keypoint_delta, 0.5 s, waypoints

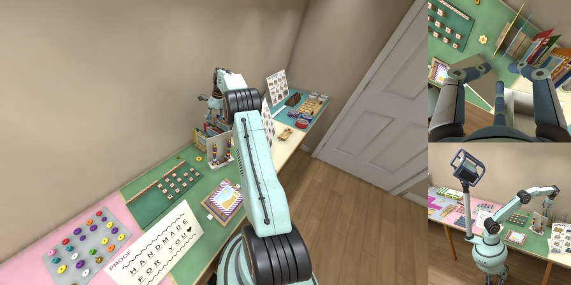R -16 478 726, -21 98 -4, 65 17 74, 36, tips 0 -26 146, 22 13 146, -22 14 146. Base. Camera 741, 0 67 74, 100 0 0

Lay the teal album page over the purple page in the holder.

R502566503512502509494497488t500510499i493495500m506496500 B500500500
